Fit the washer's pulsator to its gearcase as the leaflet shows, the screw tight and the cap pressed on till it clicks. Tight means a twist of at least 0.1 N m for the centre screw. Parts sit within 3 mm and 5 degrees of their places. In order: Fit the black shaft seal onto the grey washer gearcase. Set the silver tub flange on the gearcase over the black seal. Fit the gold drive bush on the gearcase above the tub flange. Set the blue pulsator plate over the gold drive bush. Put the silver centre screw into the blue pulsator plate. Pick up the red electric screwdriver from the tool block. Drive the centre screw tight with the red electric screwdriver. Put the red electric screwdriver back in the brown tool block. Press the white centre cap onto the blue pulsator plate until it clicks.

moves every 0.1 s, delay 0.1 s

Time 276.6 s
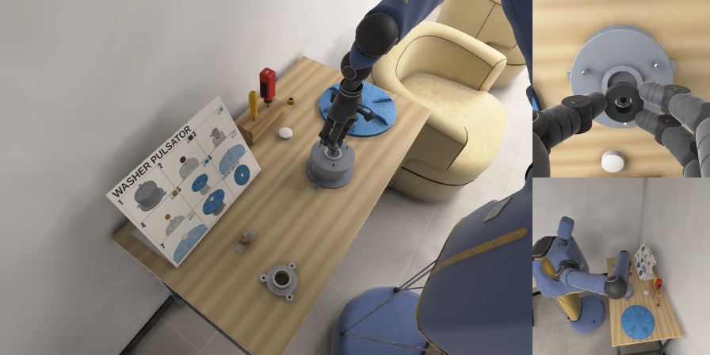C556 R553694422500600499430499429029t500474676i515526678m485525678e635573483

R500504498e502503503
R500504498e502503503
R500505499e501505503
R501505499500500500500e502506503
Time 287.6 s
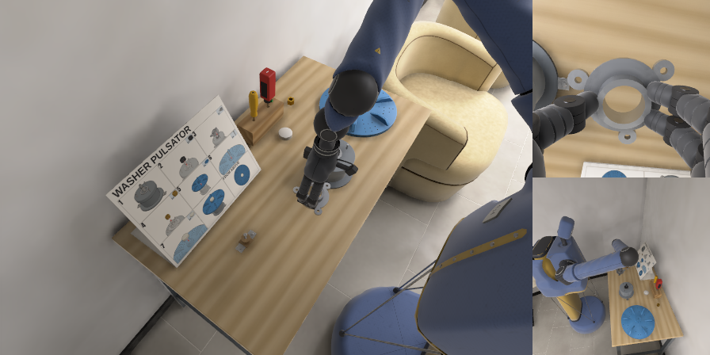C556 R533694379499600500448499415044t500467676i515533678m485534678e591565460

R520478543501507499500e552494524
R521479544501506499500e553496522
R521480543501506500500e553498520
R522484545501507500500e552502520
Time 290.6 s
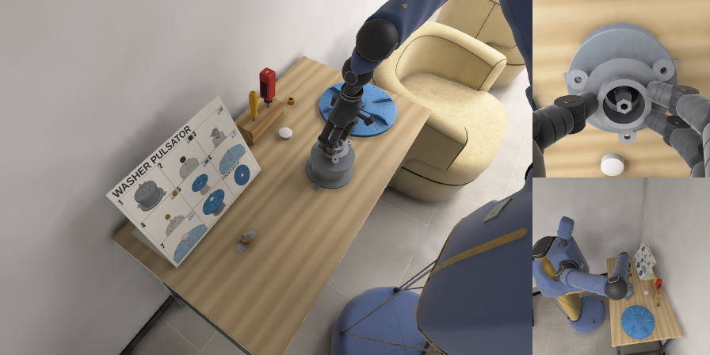C556 R553697422498600499429498429044t500467676i515533678m485534678e635574484

R500502498
R500501499
R500502499
R500502499
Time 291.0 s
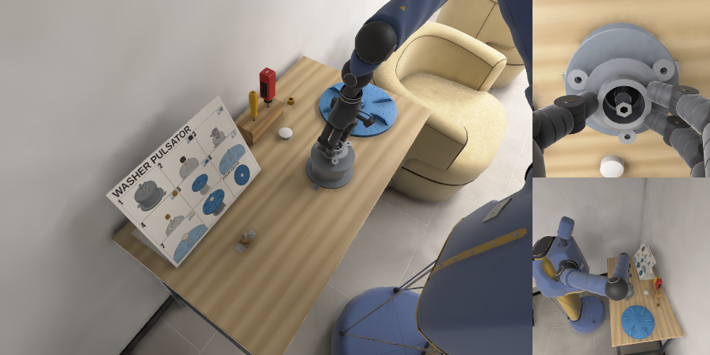C556 R553699422498600499429498429044t500467676i515533678m485534678e635575484

R500503498
R500503498
R500503499
R500503499
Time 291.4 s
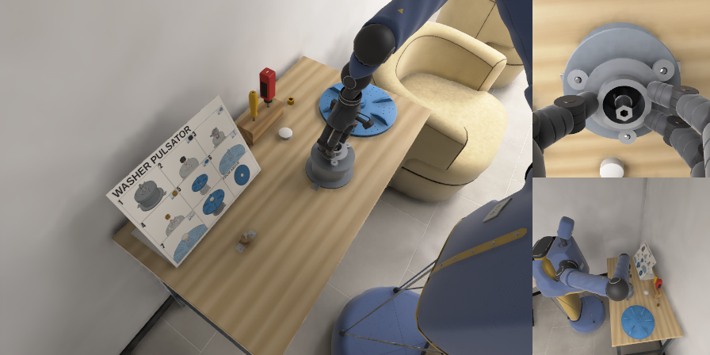C556 R553701422498600499429498429044t500467676i515533678m485534678e634576485

R501505499
R500498499
hold
hold
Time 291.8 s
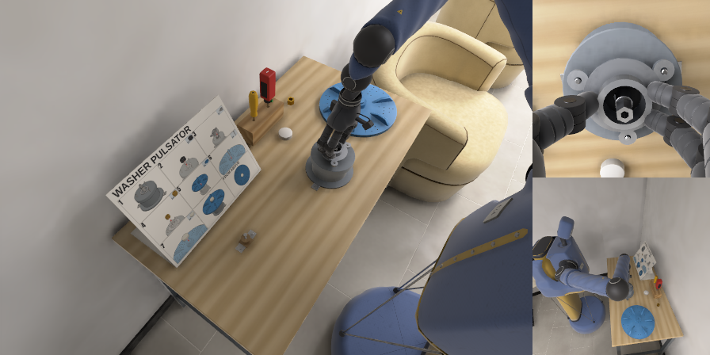C556 R553701422498600499429498429044t500467676i515534678m485534678e634577485

hold
hold
hold
hold
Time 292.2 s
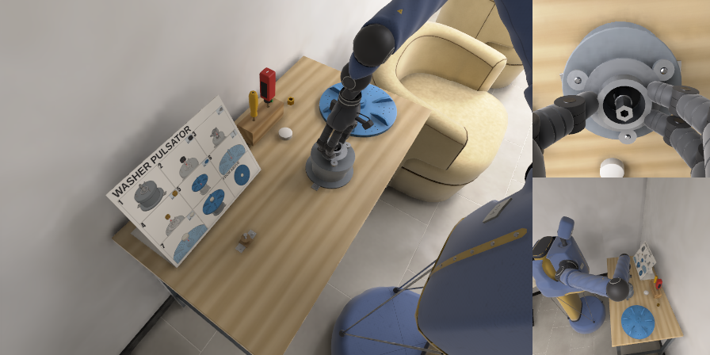C556 R553701422498600499429498429044t500467676i515534678m485534678e634577485

R501500498
R501502498
R500502499
R500502499
hold
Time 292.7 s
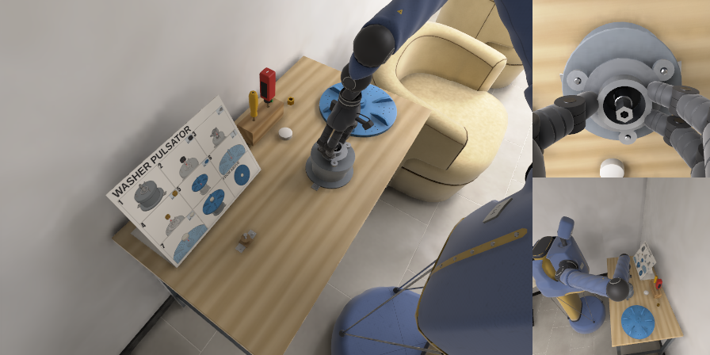C556 R553701422498600499429498429044t500467676i515534678m485534678e634577485

R500503499
hold
R501503498500500500500
R501502498
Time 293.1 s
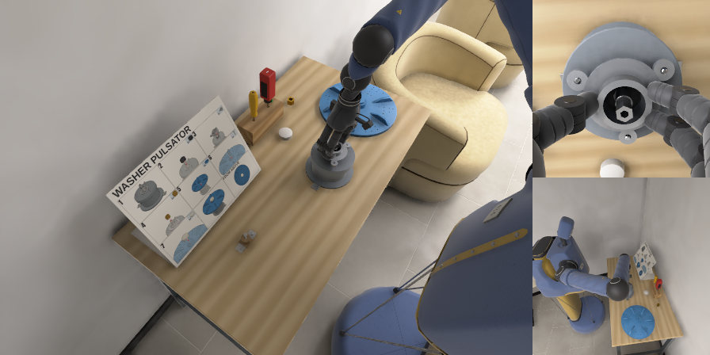C556 R553701422498600499429498429044t500468676i515534678m485534678e634577485

Rt500510498i500490498m500490498
hold
R501503499
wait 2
R500499499
hold
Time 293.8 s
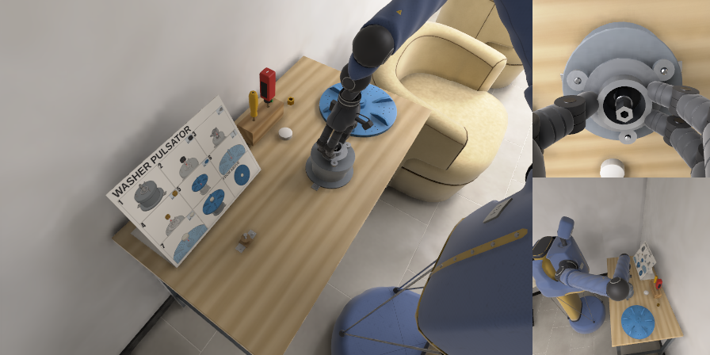C556 R553701422498600500429499429044t500468676i515534678m485534678e633577485

R501499498500500502500
R502497498499501502500
R501495499499501502500
R500498499
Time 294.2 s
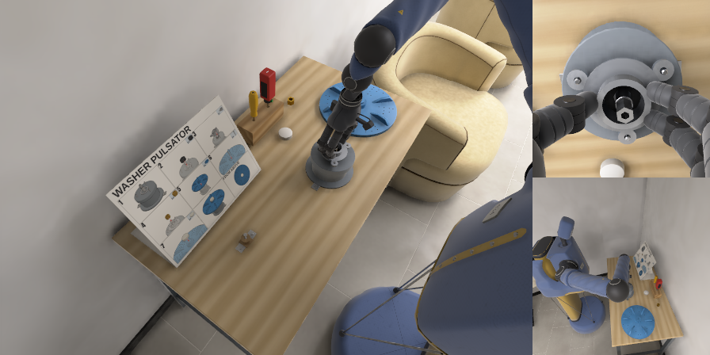C556 R553701422497600499429497430044t500467676i515533678m485533678e635578485

R500502498
R500504498
R500504499
R501503499
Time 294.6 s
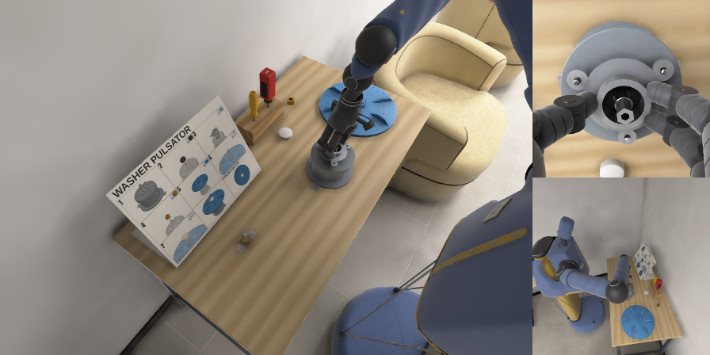C556 R553702422496600498429496430044t500467676i515533678m485533678e636579486

R501503499
R501504499
R500498499
hold
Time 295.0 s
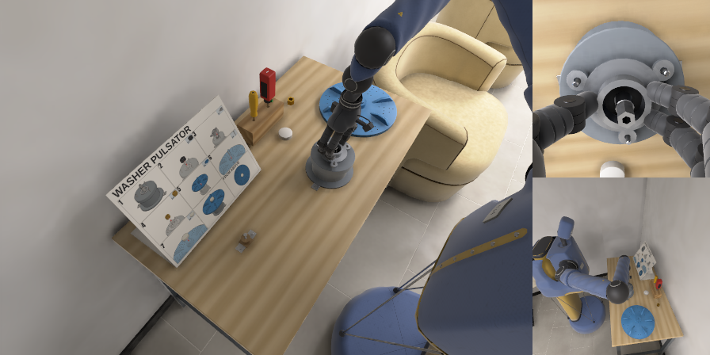C556 R553703422496600499429496430044t500467676i515533678m485534678e635580486

hold
hold
hold
hold
